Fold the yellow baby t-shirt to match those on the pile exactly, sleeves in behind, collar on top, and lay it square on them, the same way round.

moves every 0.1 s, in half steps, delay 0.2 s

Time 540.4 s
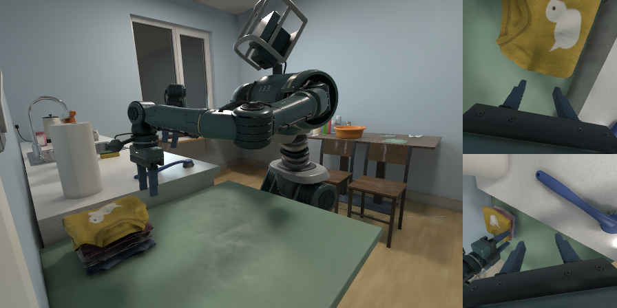C513 R440537455489589455521546586059e448528543 L439561398495600496430499571054e510513370

L496510500507500494500
L495510502507500494500
L495510502506502496500
L494510500504500495500
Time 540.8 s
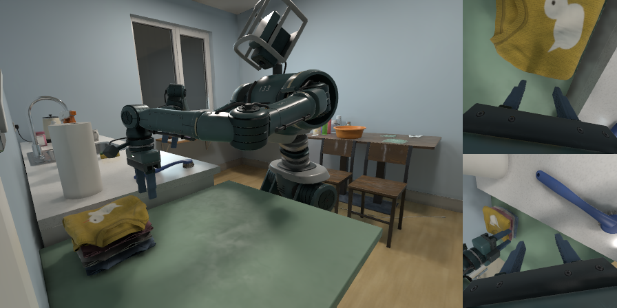C513 R440537455489589455521546586059e448528543 L438563398500600500430500571054e508514372

L496510500505500493500
L495508502507500494500
L495508502507500494500
L494510500504500495500
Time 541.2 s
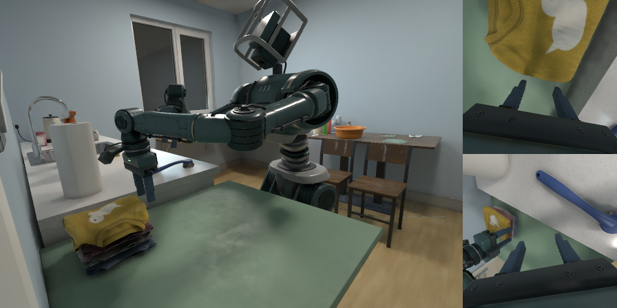C513 R440537455489589455521546586059e448528543 L437565399504600504430500571054e507515374

L494510500504500495500
L494508498507500494500
L493508497507500494500
L491506496
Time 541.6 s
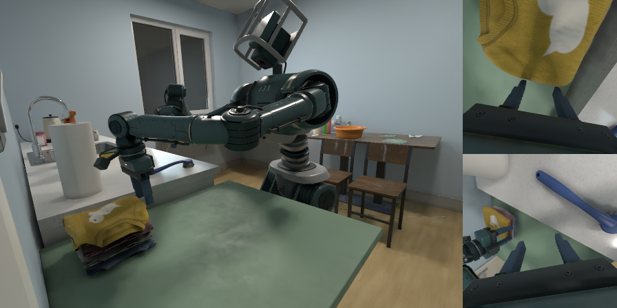C513 R440537455489589455521546586059e448528543 L435566399508599508430500571054e504515377

L491504494
L492504493
L492504493
L490502492
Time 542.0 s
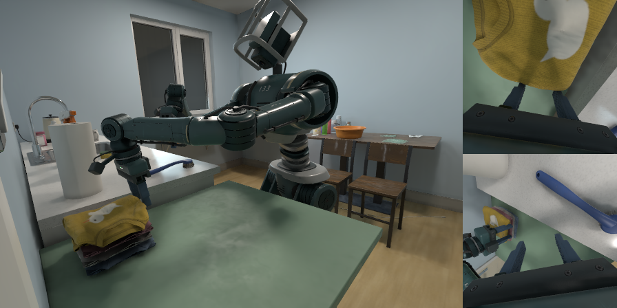C513 R440537455489589455521546586059e448528543 L434568398510599511430499571054e502515379

L491502490
L493502491
L494502493
L495500496
